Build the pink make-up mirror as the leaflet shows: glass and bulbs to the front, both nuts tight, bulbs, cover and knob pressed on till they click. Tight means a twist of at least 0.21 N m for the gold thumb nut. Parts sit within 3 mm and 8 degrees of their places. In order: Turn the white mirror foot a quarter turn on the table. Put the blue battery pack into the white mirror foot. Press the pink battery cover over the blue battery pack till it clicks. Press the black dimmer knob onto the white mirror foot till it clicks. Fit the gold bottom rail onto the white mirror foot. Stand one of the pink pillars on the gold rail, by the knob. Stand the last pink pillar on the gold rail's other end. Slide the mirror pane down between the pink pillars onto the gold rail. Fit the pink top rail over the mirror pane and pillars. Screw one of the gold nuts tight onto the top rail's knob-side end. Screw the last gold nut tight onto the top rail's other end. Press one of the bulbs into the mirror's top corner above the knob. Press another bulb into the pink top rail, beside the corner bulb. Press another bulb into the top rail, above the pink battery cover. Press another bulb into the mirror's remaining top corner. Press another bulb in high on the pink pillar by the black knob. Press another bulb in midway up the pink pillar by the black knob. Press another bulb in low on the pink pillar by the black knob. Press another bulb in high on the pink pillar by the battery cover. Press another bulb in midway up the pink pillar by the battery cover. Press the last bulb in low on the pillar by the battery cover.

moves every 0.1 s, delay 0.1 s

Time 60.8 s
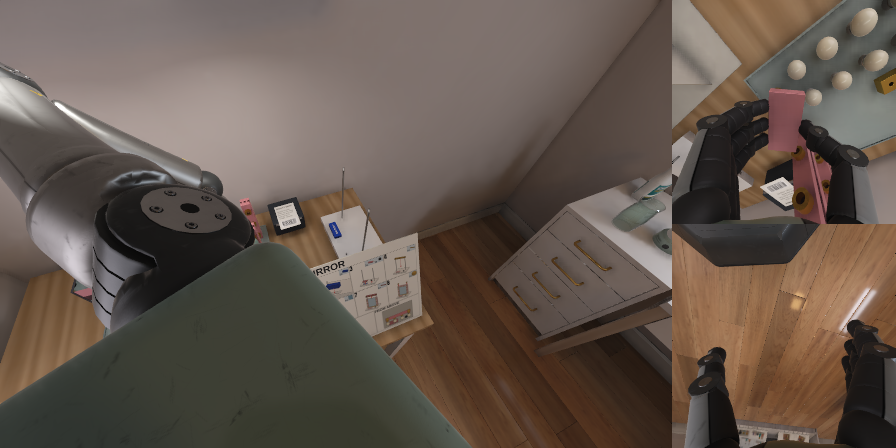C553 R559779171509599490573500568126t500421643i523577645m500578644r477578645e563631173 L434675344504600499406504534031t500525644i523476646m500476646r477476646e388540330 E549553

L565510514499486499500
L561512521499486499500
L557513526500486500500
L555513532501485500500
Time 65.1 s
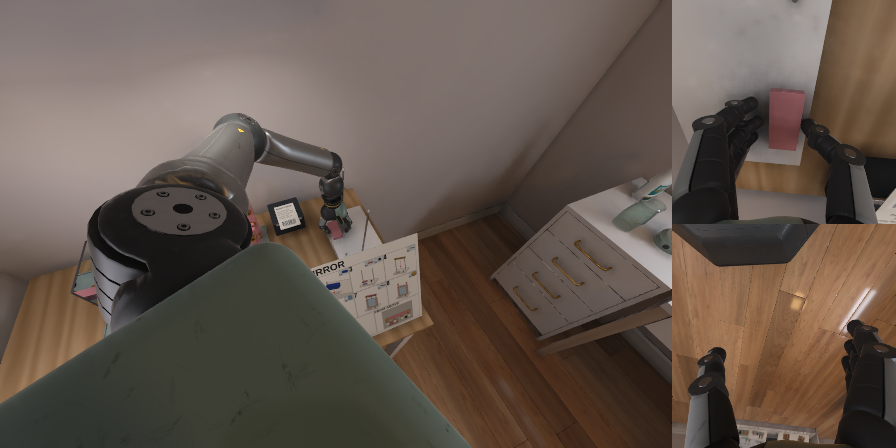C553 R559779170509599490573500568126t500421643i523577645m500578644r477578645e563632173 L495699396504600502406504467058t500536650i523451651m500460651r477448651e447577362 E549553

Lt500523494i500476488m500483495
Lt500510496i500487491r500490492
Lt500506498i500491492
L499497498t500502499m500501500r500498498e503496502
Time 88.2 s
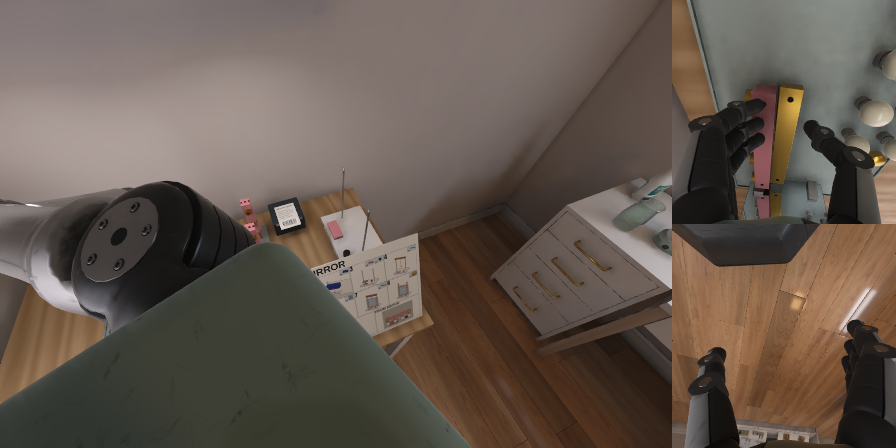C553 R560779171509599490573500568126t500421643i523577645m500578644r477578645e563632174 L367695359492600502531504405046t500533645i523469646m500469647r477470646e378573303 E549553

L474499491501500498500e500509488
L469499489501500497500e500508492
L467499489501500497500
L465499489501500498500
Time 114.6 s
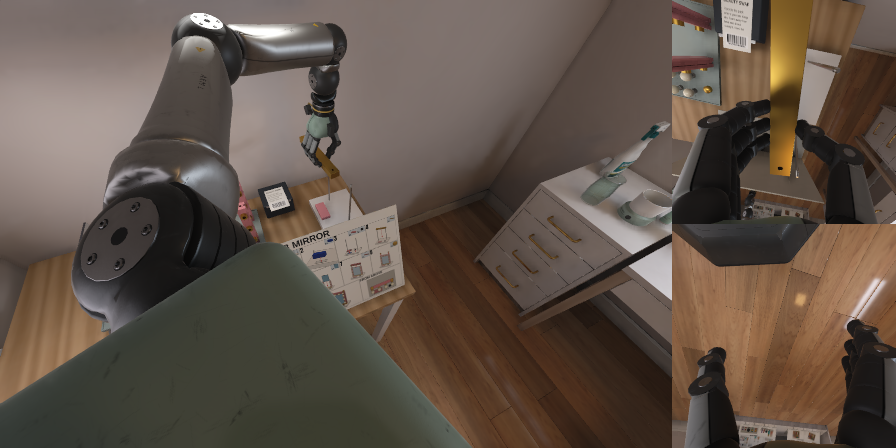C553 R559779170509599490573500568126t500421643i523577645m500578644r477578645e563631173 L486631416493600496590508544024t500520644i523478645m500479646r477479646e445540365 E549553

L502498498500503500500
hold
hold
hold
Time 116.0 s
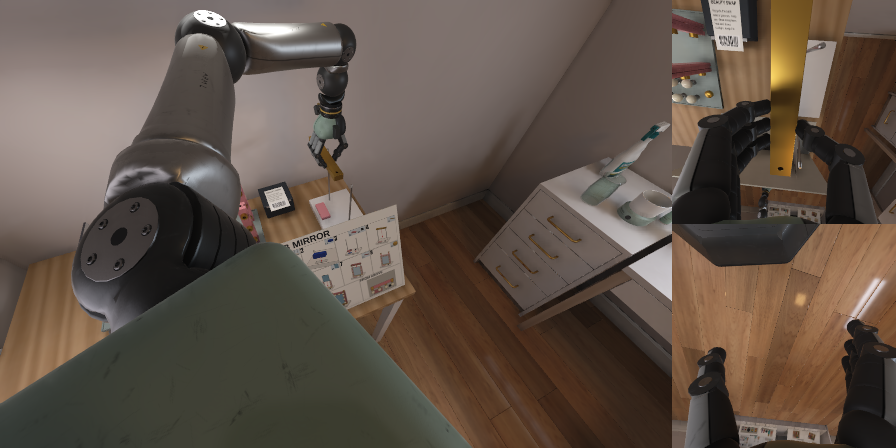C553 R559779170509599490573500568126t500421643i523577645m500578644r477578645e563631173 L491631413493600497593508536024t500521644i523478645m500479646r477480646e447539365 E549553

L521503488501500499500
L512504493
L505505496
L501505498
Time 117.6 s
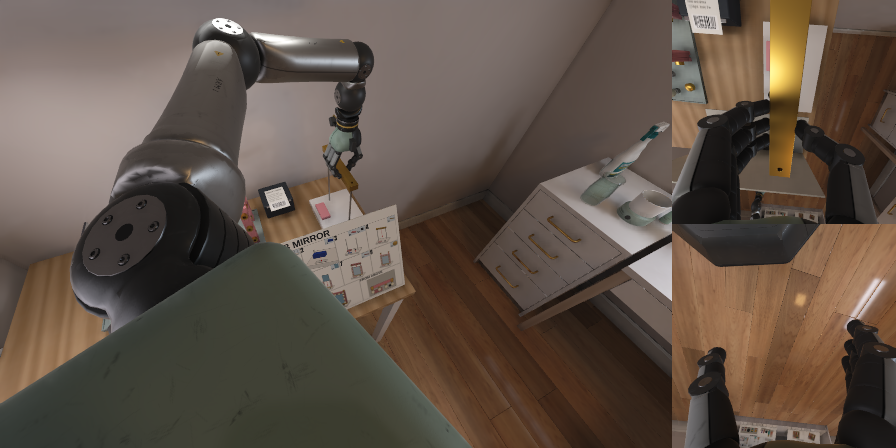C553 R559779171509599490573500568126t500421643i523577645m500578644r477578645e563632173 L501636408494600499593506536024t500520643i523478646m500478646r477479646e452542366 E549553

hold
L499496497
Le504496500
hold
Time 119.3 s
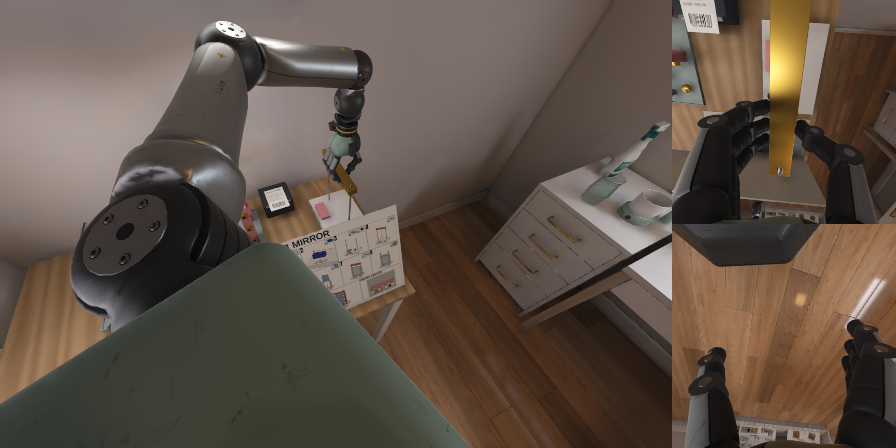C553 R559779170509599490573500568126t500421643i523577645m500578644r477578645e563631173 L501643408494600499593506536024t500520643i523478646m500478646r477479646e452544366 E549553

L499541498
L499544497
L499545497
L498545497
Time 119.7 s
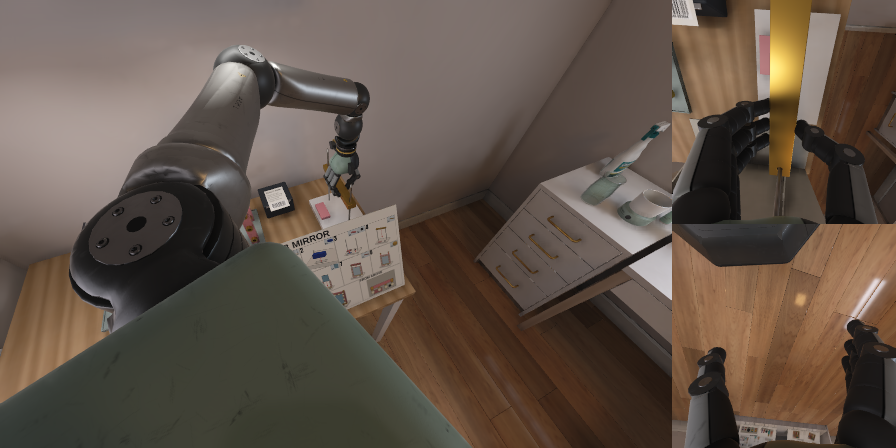C553 R559779170509599490573500568126t500421643i523577645m500578644r477578645e563631173 L501660408493600498593507536024t500520643i523478646m500478646r477479646e456551366 E549553

L498545497
L498545497
L498544496
L498543496
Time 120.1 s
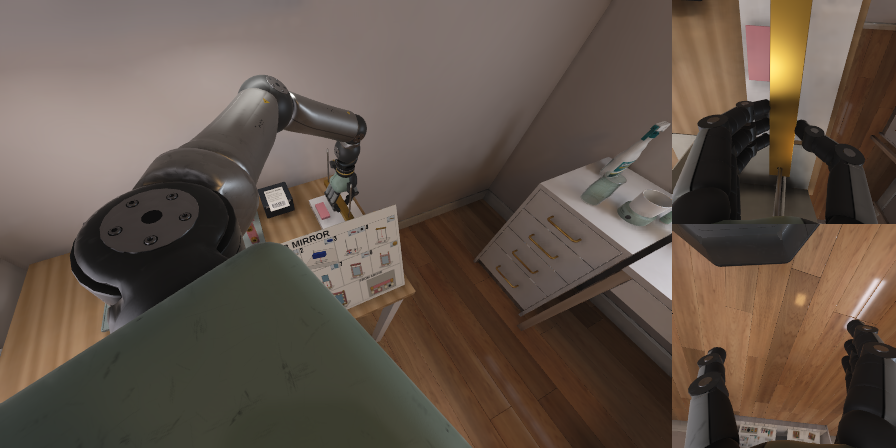C553 R559779170509599490573500568126t500421643i523577645m500578644r477578645e563631173 L501680408494600498593507536024t500520643i523478646m500478646r477479646e462562365 E549553

L498539496
L498530496
L498522496
L499514496
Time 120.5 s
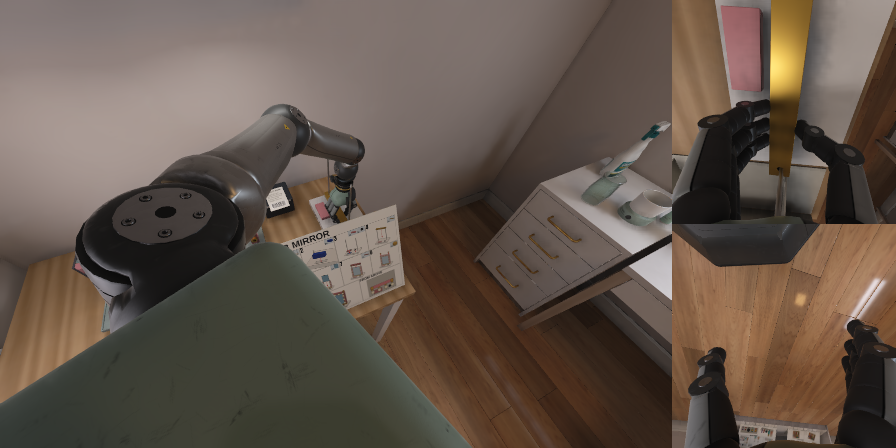C553 R559779170509599490573500568126t500421643i523577645m500578644r477578645e562631173 L500695407494600498593506536024t500520643i523478646m500478646r477479646e469573362 E549553

L499509496
hold
L499501496
hold
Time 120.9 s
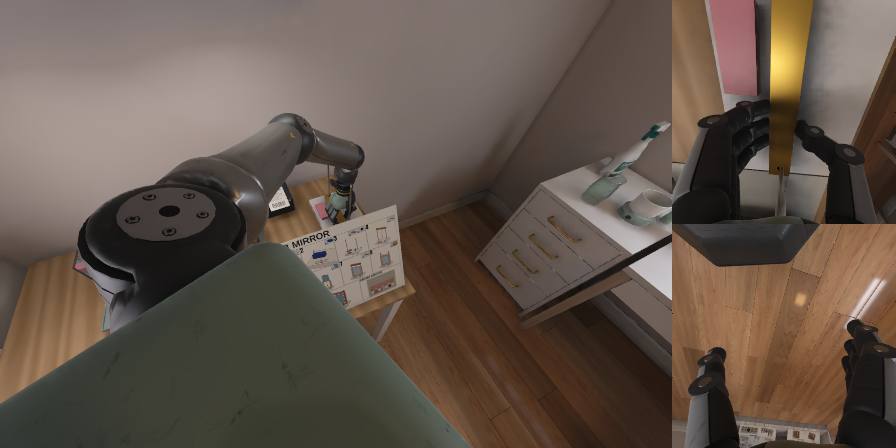C553 R559779170509599490573500568126t500421643i523577645m500578644r477578645e563631173 L500698408494600499593506536024t500520643i523478646m500478646r477479646e471577361 E549553

hold
L499500497t500486495i500506499m500509498r500509498
L499499498500500500500t500499500i500501500m500501500r500501500
L499498498t500501500i500499500m500499500r500499500
hold
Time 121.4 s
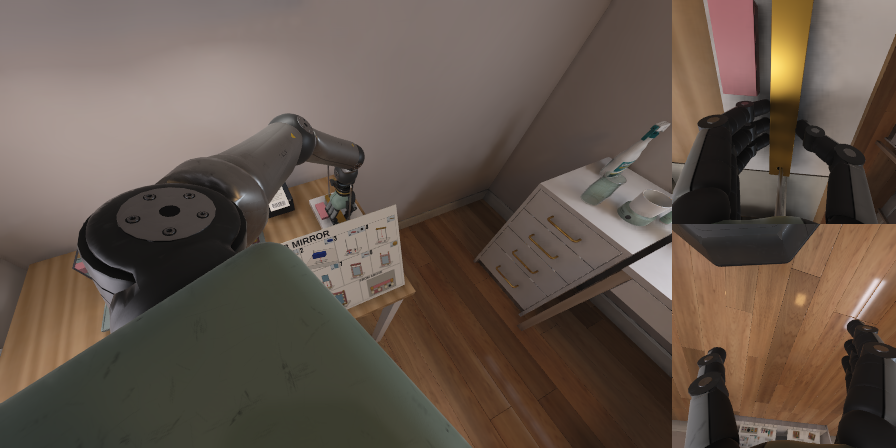C553 R559779170509599490573500568126t500421643i523577645m500578644r477578645e562631173 L500698408494600499593506536026t500522644i523477646m500478647r477478646e472577361 E549553

Lt500500499i500499500m500499500r500499500
Li500499500m500499500r500498500
Lt500504500i500495500m500495500r500495500
Lt500506500i500495500m500494500r500495500
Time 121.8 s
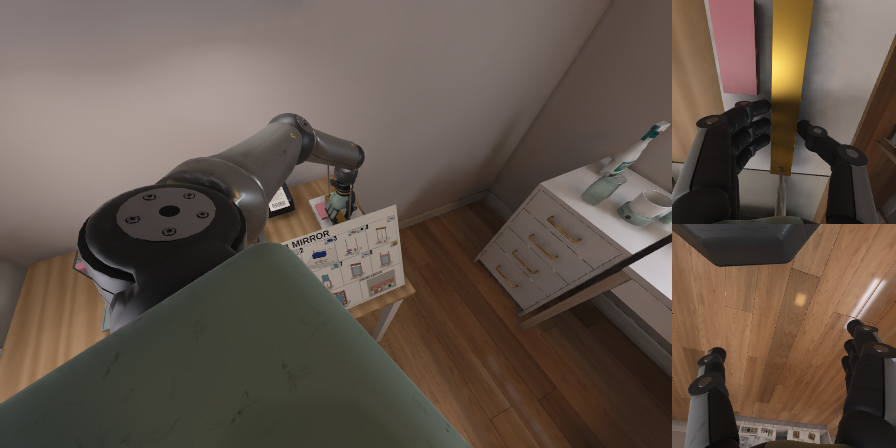C553 R559779170509599490573500568126t500421643i523577645m500578644r477578645e563631173 L501698408494600499593506536029t500524644i523476646m500476647r477476646e472577361 E549553

Lt500508501r500496500
L500498499t500503501i500500501m500499500r500499500
L499488499t500504501i500497501m500497500r500497500
L496476498t500505500i500495500m500495500r500495500
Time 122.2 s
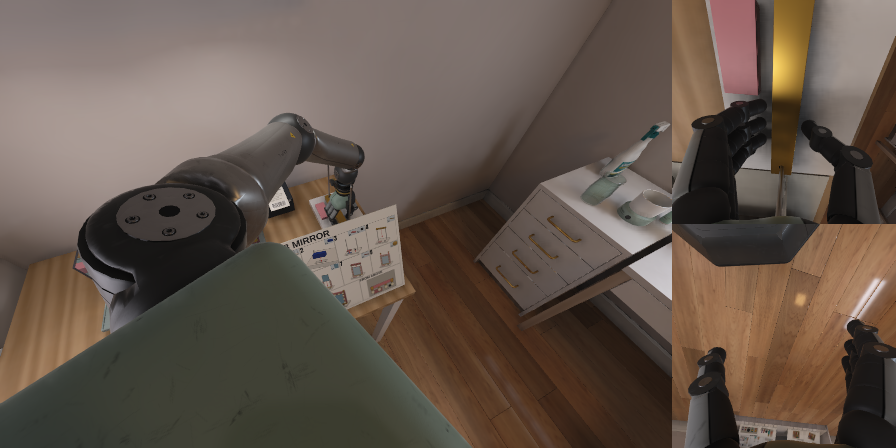C553 R559779170509599490573500568126t500421643i523577645m500578644r477578645e563631173 L500698407494600499593506536041t500530645i523472647m500472647r477472646e472577361 E549553

L485469493m500496500e470470509
L472468487
L463469483i500499500
L461470482
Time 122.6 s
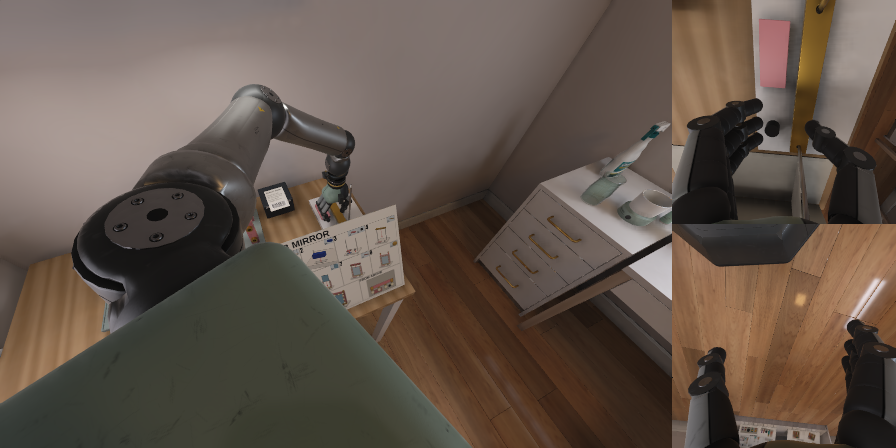C553 R559779170509599490573500568126t500421643i523577645m500578644r477578645e562631173 L492685404494600499593506536049t500534645i523467646m500468647r477468646e458565365 E549553

L459468478498496497500
L459465473497492493500
L456462470499489493500
L453461470501487494500
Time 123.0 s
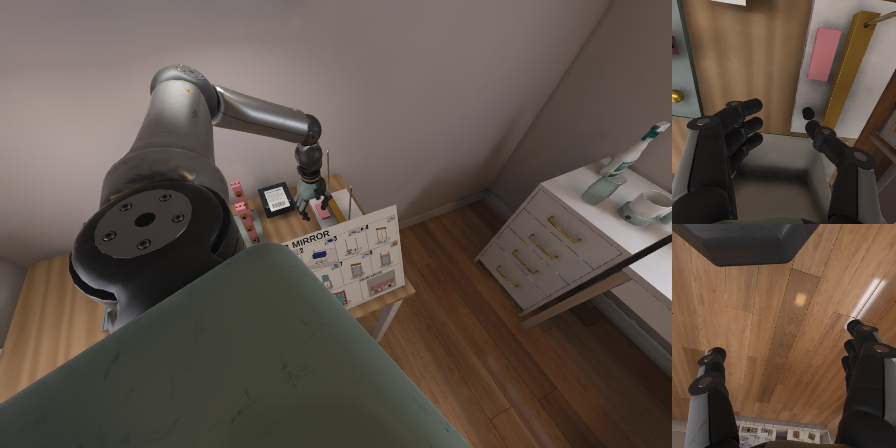C553 R559779170509599490573500568126t500421643i523577645m500578644r477578645e562631173 L474671394501600497590501543049t500535645i523467646m500468647r477467646e430556361 E549553

L451461472505487497500
L449462475509489501500
L446466480512494506500e448509447
L443471485515499510500e460502451
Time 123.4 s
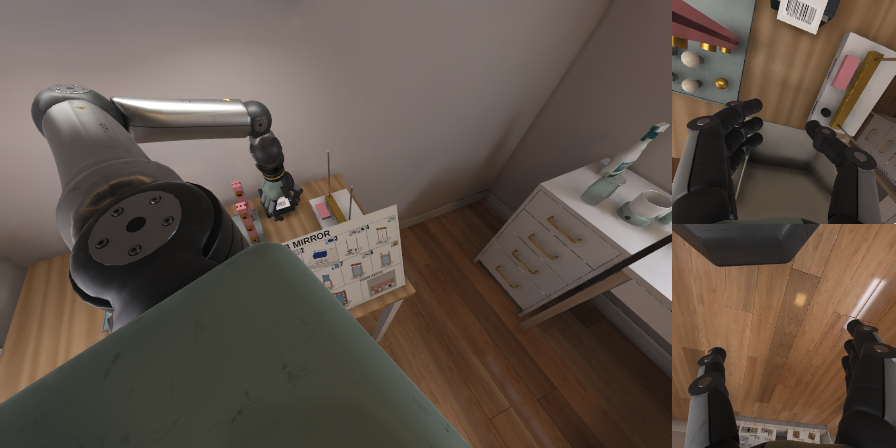C553 R560779170509599490573500568126t500421643i523577645m500578644r477578645e563632173 L453654384503600508582493557049t500535645i523467646m500468647r477467646e398554342 E549553

L443479491514507514500e469487460
Re501500499 L443486497511514516500e478483466
L454492501507515514500
L467498502503513510500
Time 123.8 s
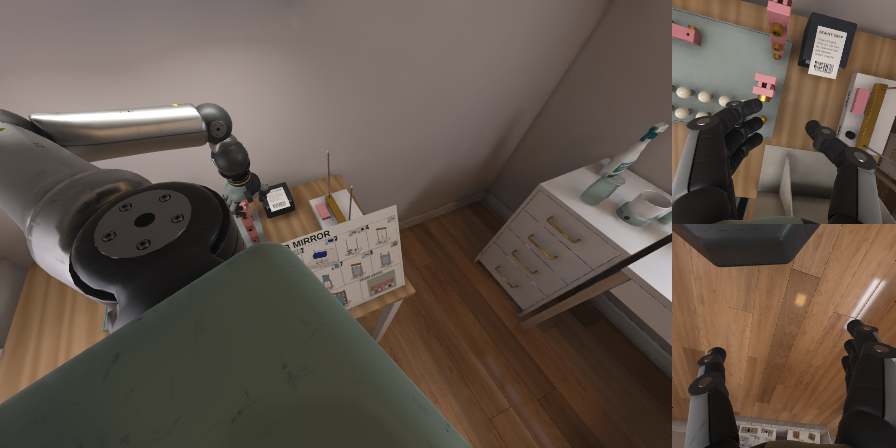C553 R559779171509599490573500568126t500421643i523577645m500578644r477578645e562632174 L428647383488595528589499545049t500535645i523467646m500468647r477467646e383552323 E549553

L483499501501508505500
L494500500
hold
hold
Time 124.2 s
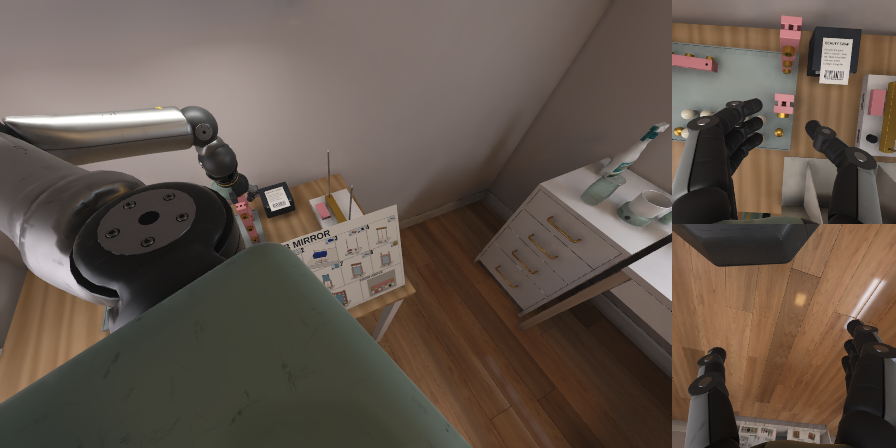C553 R560779171509599490573500568126t500421643i523577645m500578644r477578645e563631173 L422646384485594531593504536049t500535645i523467646m500468647r477467646e380550318 E549553

hold
hold
L501499499
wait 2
L497509503499500501500
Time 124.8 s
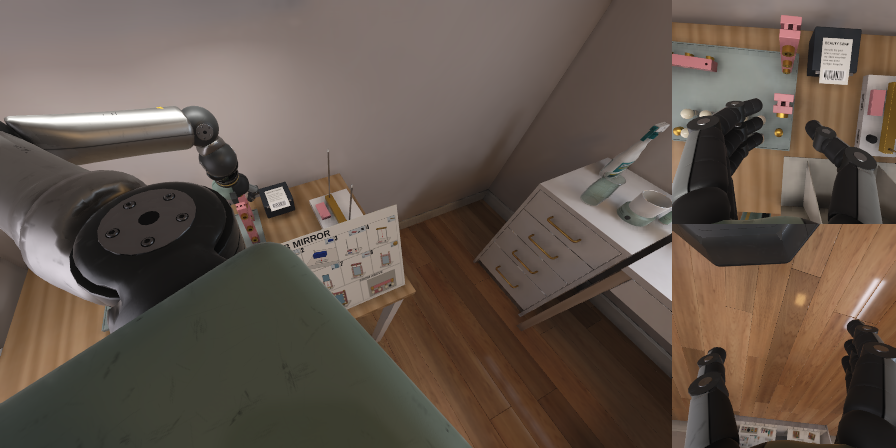C553 R559779171509599490573500568126t500421643i523577645m500578644r477578645e563632173 L422646384485594531593504536049t500535645i523467646m500468647r477467646e381550318 E549553

L495520506
L495524508
L495523508e505504509
L496520506500501500500e504506507
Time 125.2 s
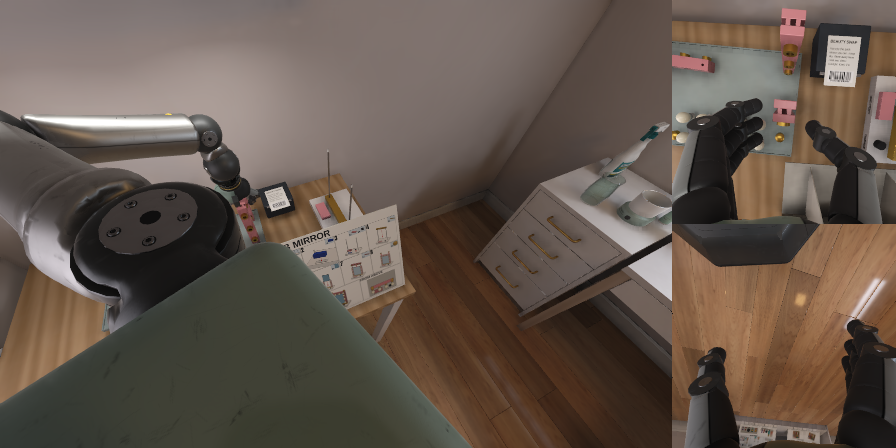C553 R559779171509599490573500568126t500421643i523577645m500578644r477578645e563631173 L420654386484594530593505536049t500535645i523467646m500468647r477467646e382550322 E549553

L497516504
L498508501
hold
hold
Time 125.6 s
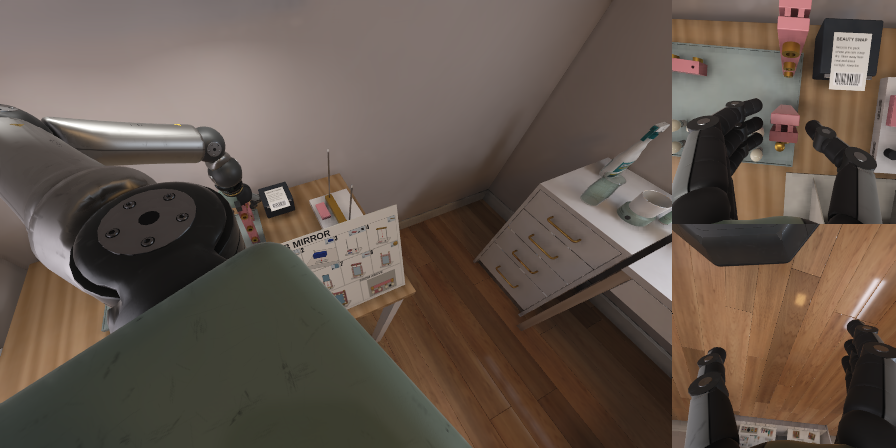C553 R560779170509599490573500568126t500421643i523577645m500578644r477578645e563631173 L419661389484594530594505535049t500535645i523467646m500468647r477467646e384552325 E549553

hold
Lt500499500i500501500m500502500r500501500
Lt500495500i500505500m500505500r500505500
Lt500492500i500508500m500509500r500508500
Lt500489500i500511500m500511500r500511500
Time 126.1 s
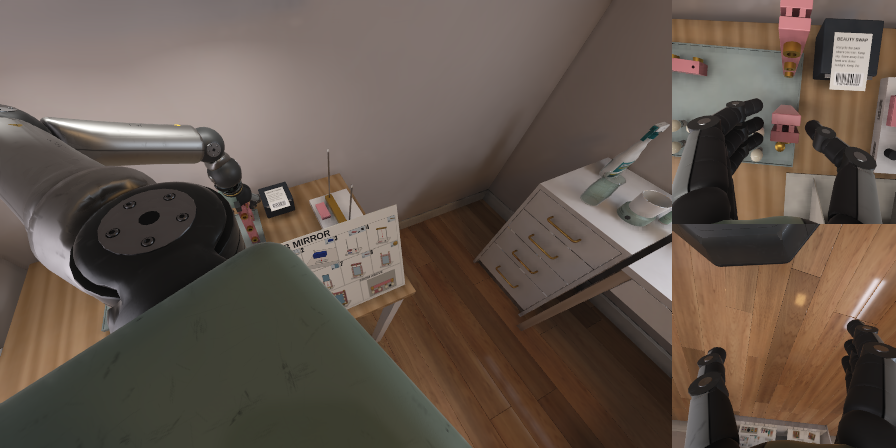C553 R559779171509599490573500568126t500421643i523577645m500578644r477578645e563631173 L419661389484594530594505535044t500533645i523470646m500470647r477470646e384552325 E549553

Lt500488500i500511500m500511500r500511500
Lt500490500i500506500m500505500r500506500
Lt500495500i500505500m500505500r500505500
Lt500496498i500502499m500505498r500502499
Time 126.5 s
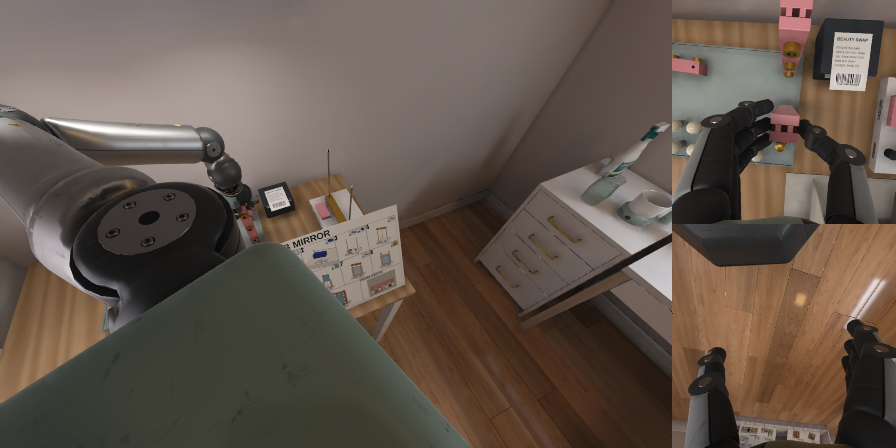C553 R559779171509599490573500568126t500421643i523577645m500578644r477578645e563631173 L419661389484594530594505535026t500522645i523480647m500479647r477481646e384552325 E549553

Lt500485494i500508497m500511496r500507498
Lt500475489i500512496m500516494r500511496
L501497499t500476489m500516494
L501490499t500478490m500517494
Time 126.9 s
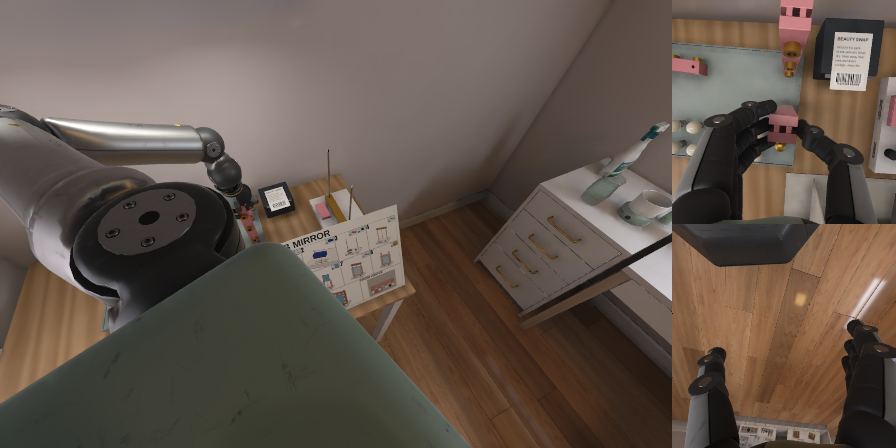C553 R559779171509599490573500568126t500421643i523577645m500578644r477578645e563631173 L419661388484594530594505535023t500520644i523483646m500479647r477485645e384552325 E549553

L501482499t500485494i500505498m500514495r500506498
L500475499i500505499m500514496
L500472498
L500476499501499500500t500482493i500507498m500516495r500507498e495500492
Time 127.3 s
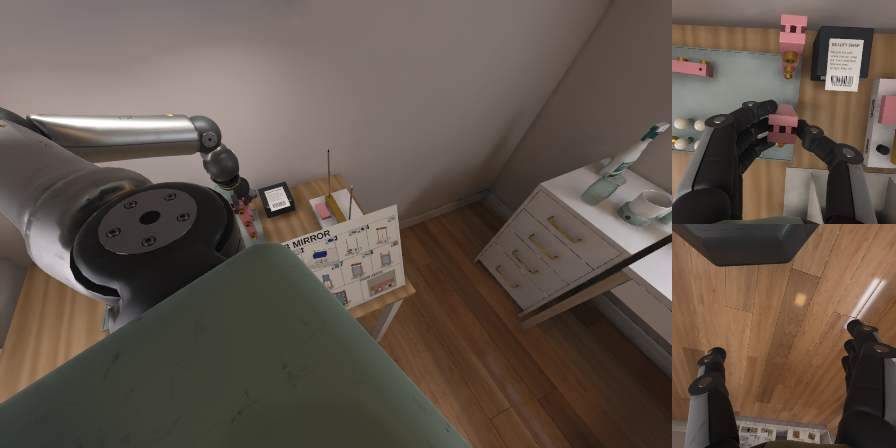C553 R560779170509599490573500568126t500421643i523577645m500578644r477578645e563631173 L419651388484594530594505535023t500520644i523484646m500479647r477485645e382550322 E549553

L501483499t500481492m500517494
L500491499t500480492r500507498
L500496499t500481492
Lt500482492
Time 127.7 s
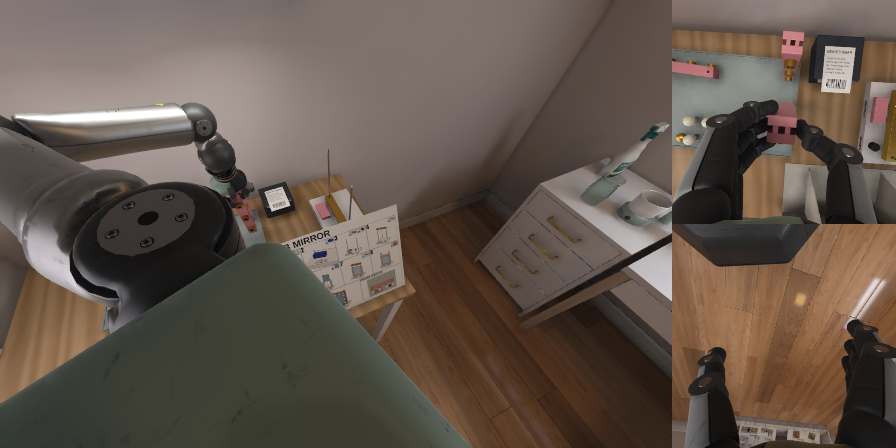C553 R560779171509599490573500568126t500421643i523577645m500578644r477578645e563632173 L419647389484594530593505536022t500519644i523485646m500479647r477485645e381551320 E549553

Lt500483493
L502497498500501500500i500505498
L507489499500503500500
L513479500500506500500
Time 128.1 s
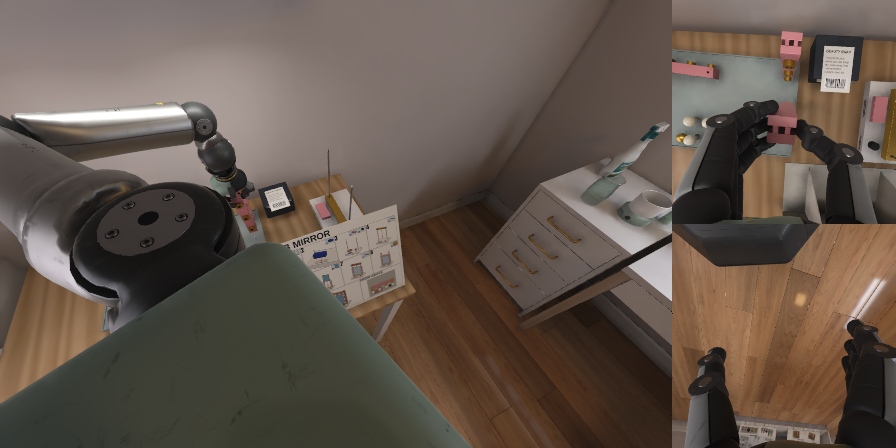C553 R560779170509599490573500568126t500421643i523577645m500578644r477578645e563632173 L419647388484594530594505535023t500519644i523485646m500479647r477485646e382550320 E549553

L522468502499512500500
L529460503499516501500e505483507
L535455503500520501500e508473511
L538454503499522501500e510470512
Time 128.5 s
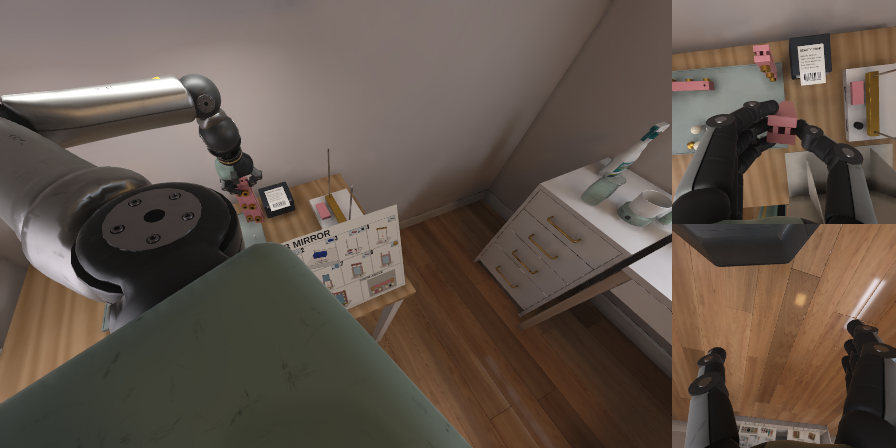C553 R560778170509599490573500568126t500421643i523577645m500578644r477578645e564631173 L430632390490594532599505516022t500519644i523485645m500479647r477485645e383546322 E549553

L540454503499523501500t500484494i500502500r500505498e510473512
L540457503499524501500e512473512
L538460503500523500500e513476511
L535464502500520500500t500485494i500501500r500503499e512480510
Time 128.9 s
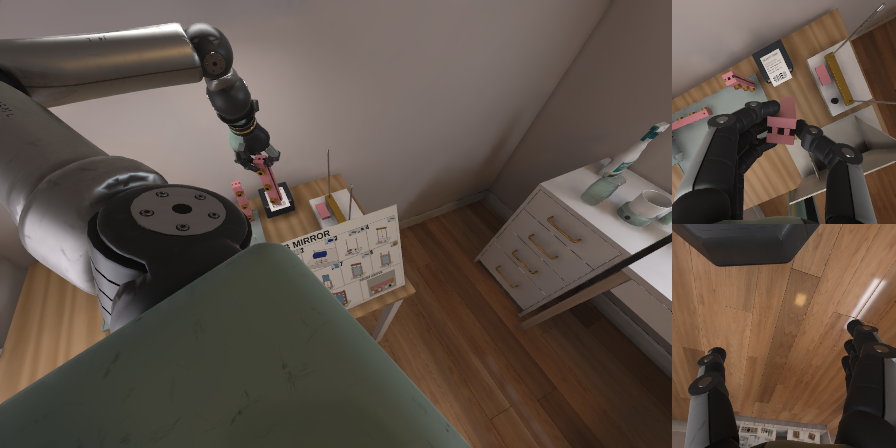C553 R559779170509599490573500568126t500421643i523577645m500578644r477578645e563631173 L447613391500595533598507480022t500519644i523486645m500479647r477487645e387534327 E549553

L526471501500515500500t500486494e510484507
L517481500500510500500t500486495m500517494e507488504
L508490500500506500500r500502499e504493502
L502496499
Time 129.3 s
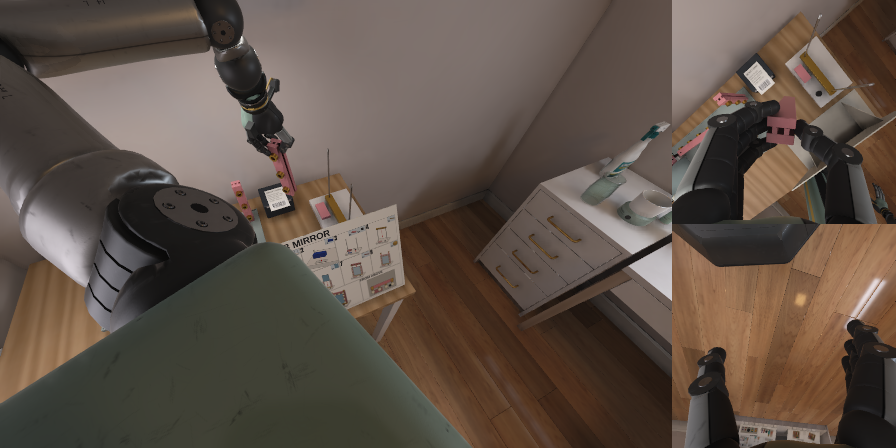C553 R559779171509599490573500568126t500421643i523577645m500578644r477578645e563631173 L457603392506595532592507461022t500519644i523486646m500479647r477487645e391527330 E549553

hold
hold
Lt500487495i500500499
hold
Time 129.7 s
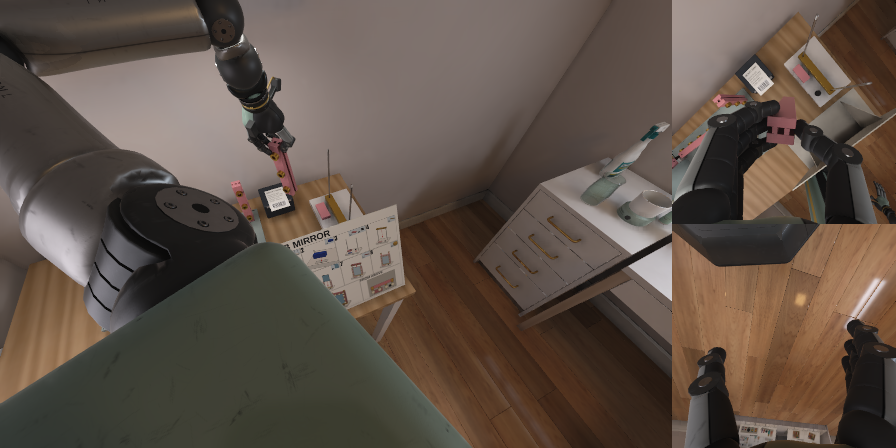C553 R559779170509599490573500568126t500421643i523577645m500578644r477578645e563632173 L457603392506595531591507460023t500519644i523486645m500479647r477487645e392527330 E549553

R500502499 L500500498
R500507499e500507500 L500505498i500500501e500507499
R499514500e502514499 L500512498t500486494e500515499
R500520499e500520500 L500519498i500501500e500520500
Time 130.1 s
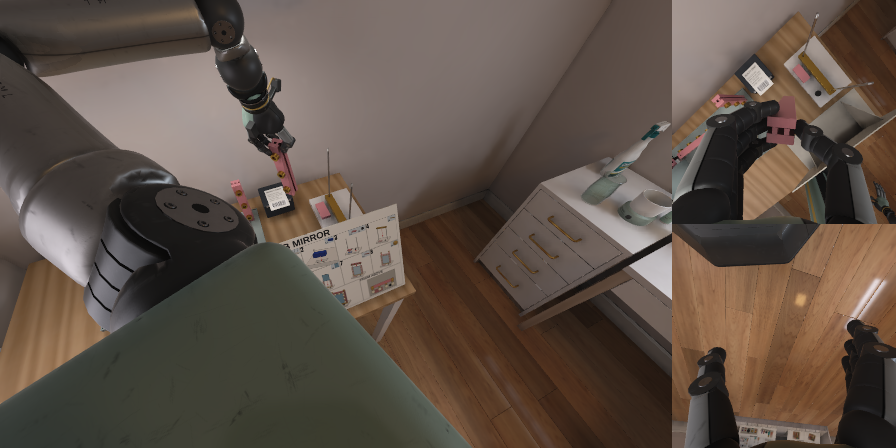C553 R559779171509599490573500568126t500421643i523577645m500578644r477578645e562631174 L457603392506595531591507460023t500519644i523486645m500479647r477487645e392526330 E549553

R500525499e491524505 L500523499e500521500
R500526499e490525505 L500524499t500486495e500521500
R500522499e498522501 L499520498e499521499
R500521499e501521499 L499519498e499521499
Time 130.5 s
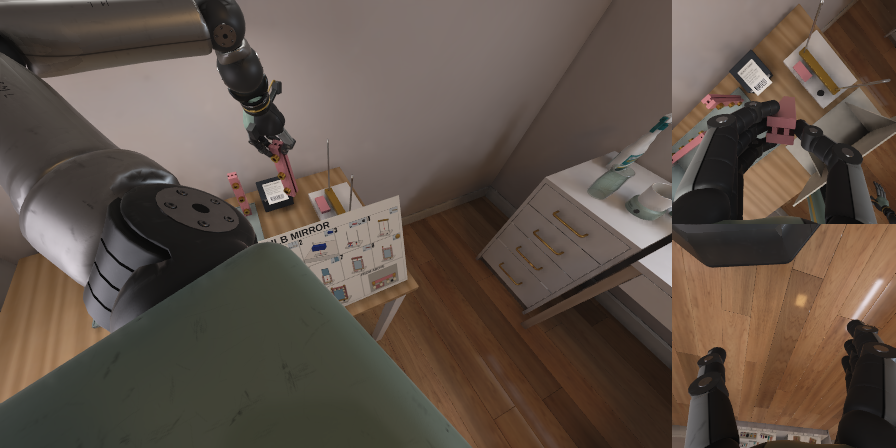C553 R559780170509599490573500568126t500421643i523577645m500578644r477578645e560632175 L457605392506595531591507460022t500519644i523486645m500479647r477487645e392526331 E549553

R500521499e500521500 L500519498e500521499
R499520499e501520499 L500519498e500521500
R500520500e500520500 L500518498e500520500
R501520499e501520500 L500518498e500520500
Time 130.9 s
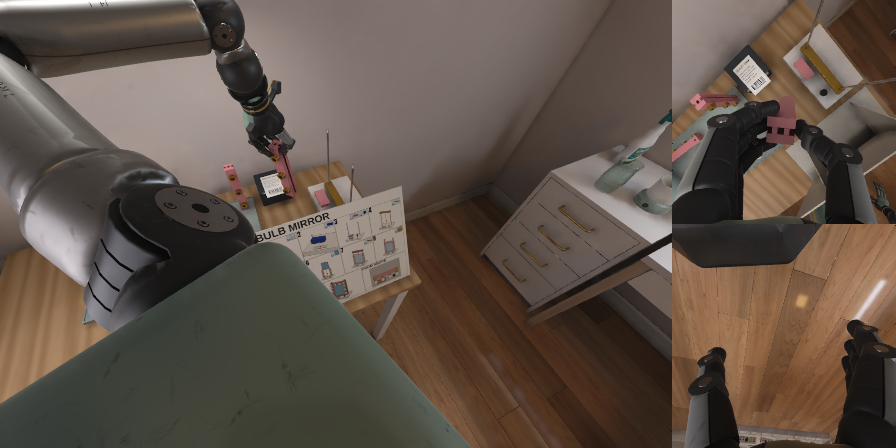C553 R559780170509599490573500568126t500421643i523577645m500578644r477578645e560632175 L457605392506595531591507460022t500519644i523486645m500479647r477487645e392526330 E549553

R500518500e504519498 L500517498e500520499
R501514499e512515494 L500512498e500519499
R499508500e510509495 L500505498t500487495i500499500m500518493r500502500e500512499
R500502499e504502498
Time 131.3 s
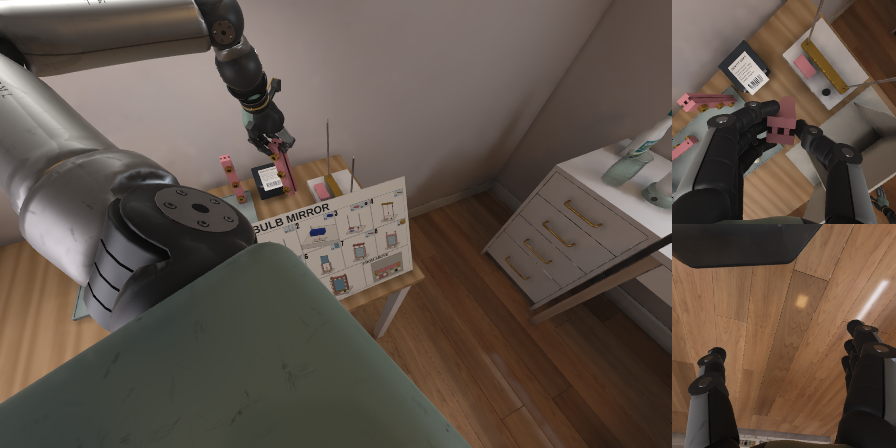C553 R559779170509599490573500568126t500421643i523577645m500578644r477578645e562631174 L457603392506595531591507460022t500519644i523486645m500479647r477487645e392526330 E549553

hold
hold
hold
L512496497500504500500e504498505
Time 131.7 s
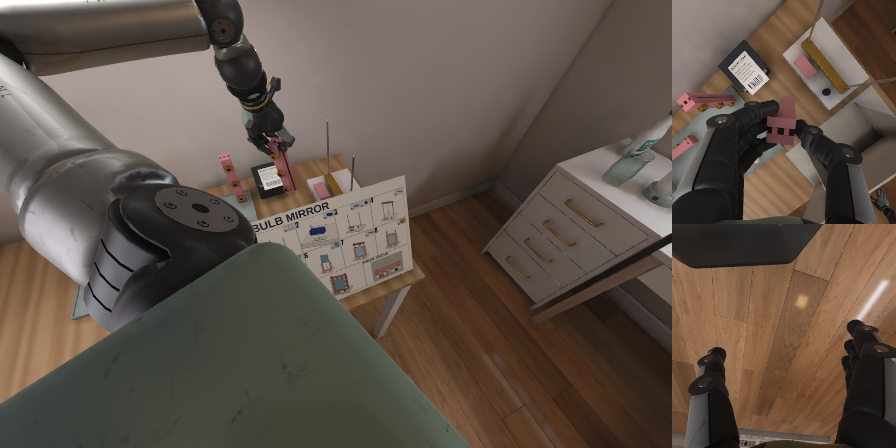C553 R559779170509599490573500568126t500421643i523577645m500578644r477578645e563631173 L457603392506595531591507460023t500519644i523485645m500479647r477487645e392526330 E549553

L525492495500508500500e509495510
L536482494500513500500e516490514
L544472494500517500500e521485516
L545464496500519500500e523486518
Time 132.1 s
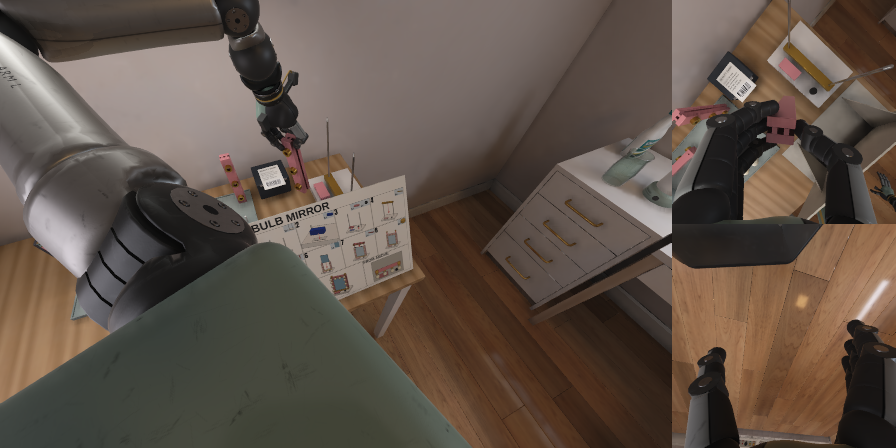C553 R559779170509599490573500568126t500421643i523577645m500578644r477578645e563631173 L469598390511595530585507447023t500519644i523485645m500479647r477487645e396524334 E549553

L541459499500519500500e525473510
L537452503500521500500e529449495
L534447505500523501500e531446490
L528446507500523500500e528460492
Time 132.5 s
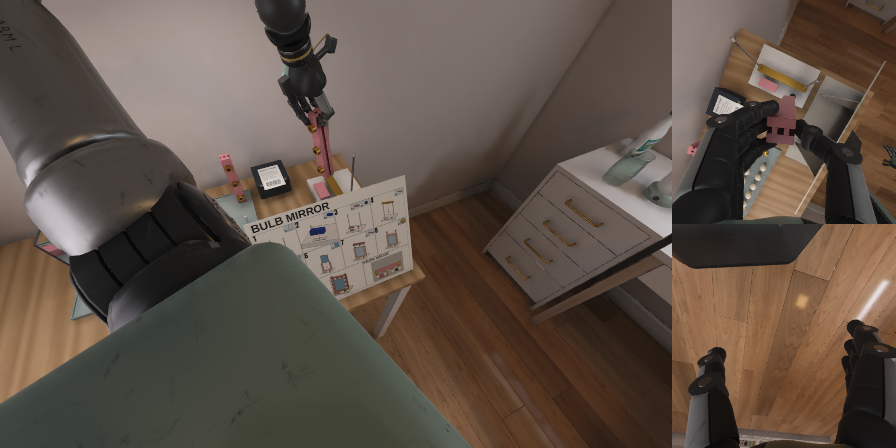C553 R559779170509599490573500568126t500421643i523577645m500578644r477578645e563631173 L488577391518595524561508421023t500519644i523485645m500479647r477487645e411505336 E549553

L522449510500521500500i500500501e525470493
L513459509500516500500
L508470507500511499500t500488495
L503484503501506499500m500516494r500501500
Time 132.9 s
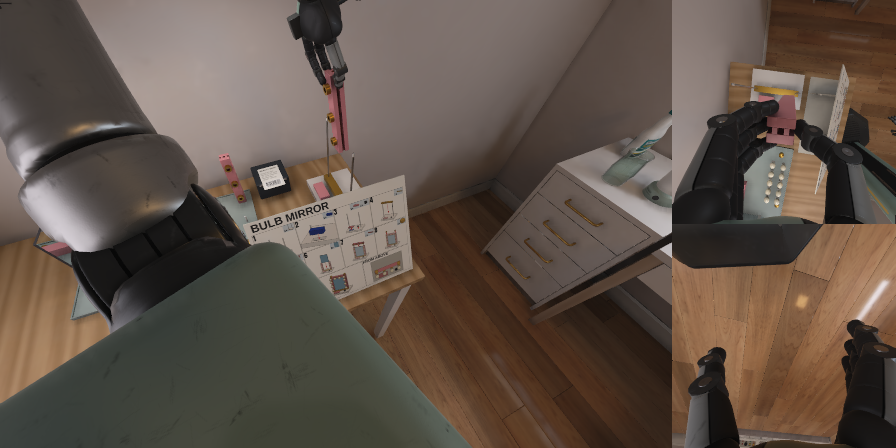C553 R559779170509599490573500568126t500421643i523577645m500578644r477578645e563631173 L495561395523596518541507409023t500519644i523485646m500479647r477487645e419495334 E549553

L500494500
L499498499500500500500
Lt500489496m500517493
hold
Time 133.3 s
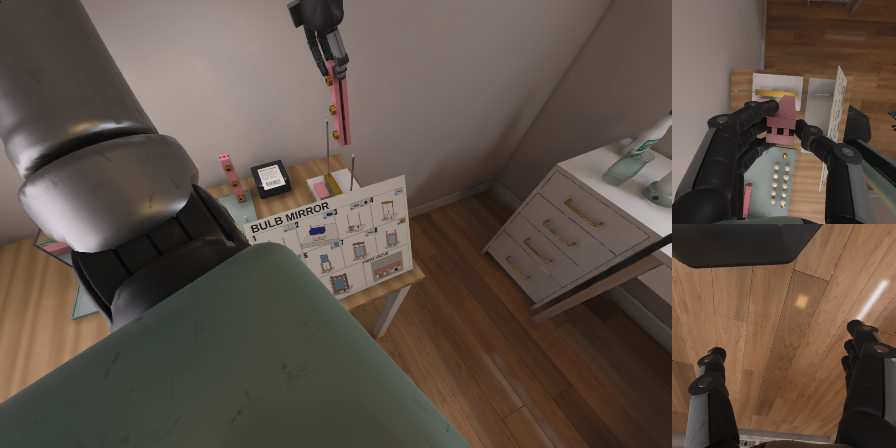C553 R559779170509599490573500568126t500421643i523577645m500578644r477578645e563631173 L495558396524595518538507408023t500519644i523485646m500478647r477486645e421493333 E549553

L505500497500500502500
L513501494500500504500
L520501493499499505500
L523502492499499505500
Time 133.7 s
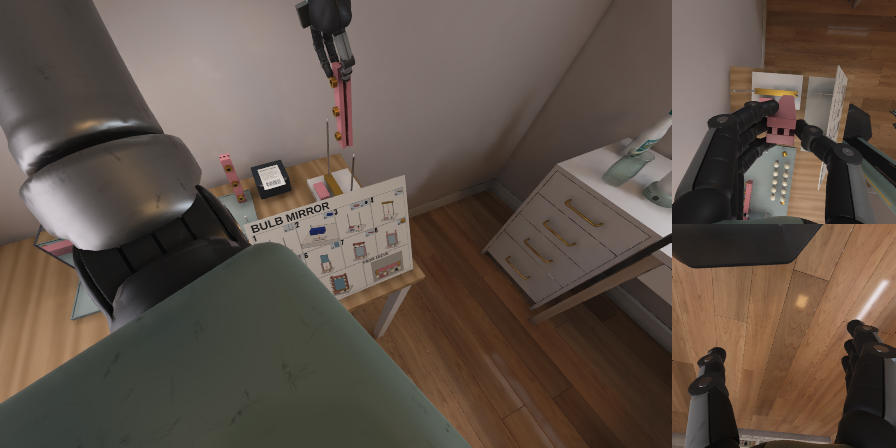C553 R559779170509599490573500568126t500421643i523577645m500578644r477578645e563631173 L499559394520596517538508408023t500519644i523485646m500478647r477486645e425491333 E549553

L520502493499499505500
L515501493499500504500
L508500495m500518493
L502499498
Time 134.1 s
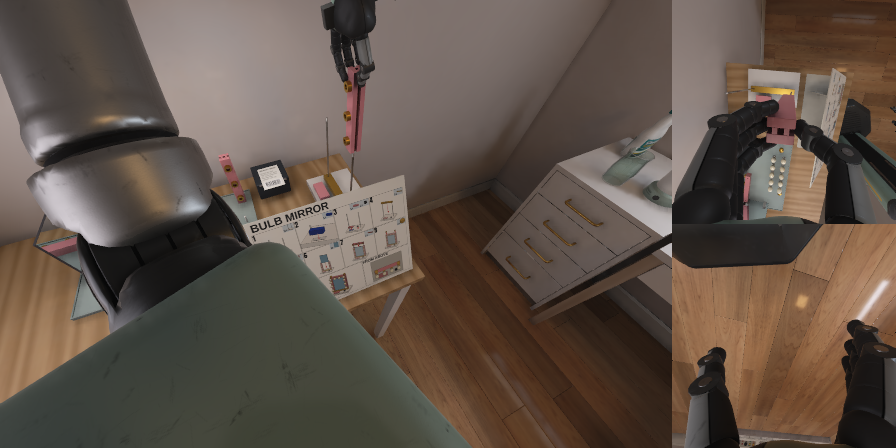C553 R559779170509599490573500568126t500421643i523577645m500578644r477578645e563631173 L506560392513598516538510408023t500519644i523485646m500478647r477487645e435487334 E549553

hold
hold
hold
hold
L500502498499500501500
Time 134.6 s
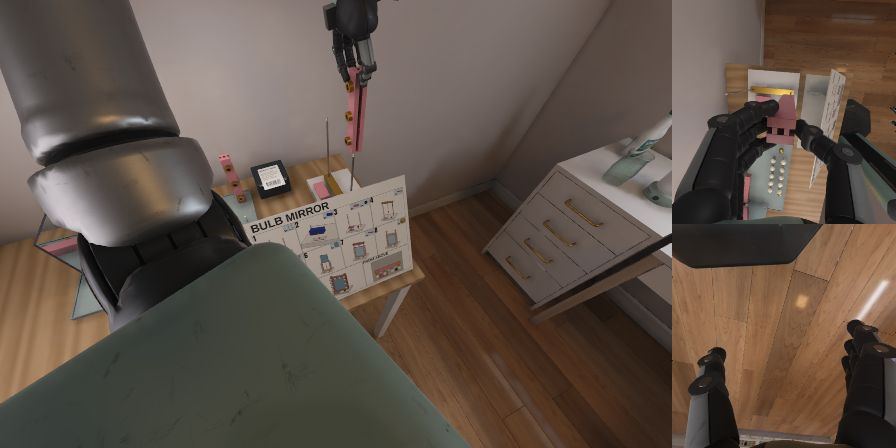C553 R559779170509599490573500568126t500421643i523577645m500578644r477578645e563631173 L507560392514598516538510408023t500519644i523485646m500478647r477486645e436487334 E549553

L500505499
L500506499
L499505499
hold
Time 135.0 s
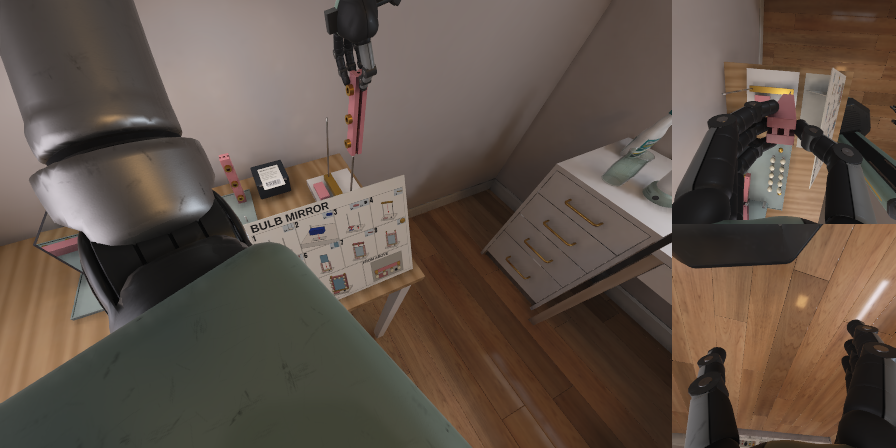C553 R559779170509599490573500568126t500421643i523577645m500578644r477578645e563631173 L507562392513598515538509408023t500519644i523485646m500478647r477486645e437487335 E549553

hold
hold
L500499498
hold
L499504498
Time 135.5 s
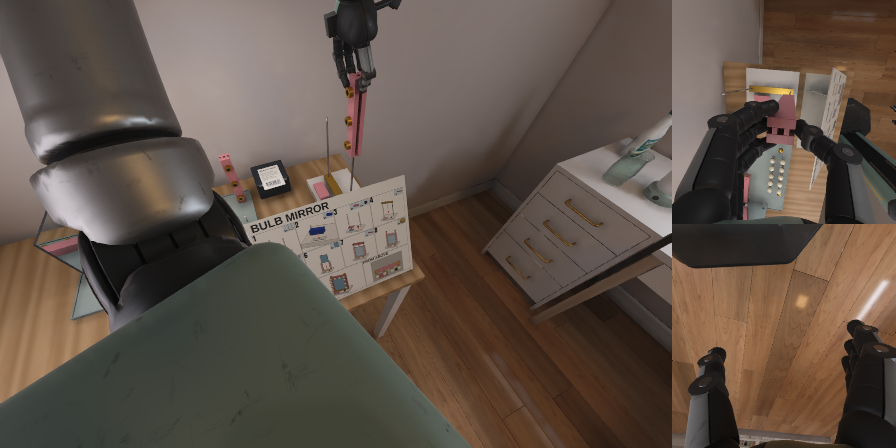C553 R559779170509599490573500568126t500421643i523577645m500578644r477578645e563631173 L507563392513598515538509408023t500519644i523485646m500478647r477486645e437488336 E549553

L499512498
L499513499
hold
hold
